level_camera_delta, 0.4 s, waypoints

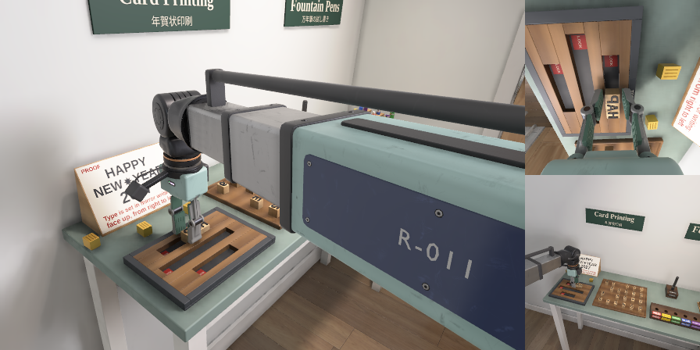R -125 401 559, 0 100 0, -78 0 62, 32. Base. Camera 434, 2 44 90, 100 -5 0

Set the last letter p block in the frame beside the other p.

R503488502500500500506 B500500500
